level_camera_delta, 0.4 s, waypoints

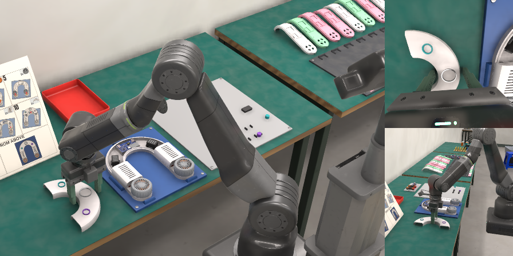R -221 1247 1254, 0 100 0, 78 0 63, 69. Base. Camera 1259, 4 62 78, 100 -6 0

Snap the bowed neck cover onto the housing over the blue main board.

R501503499500500500482 B500500500
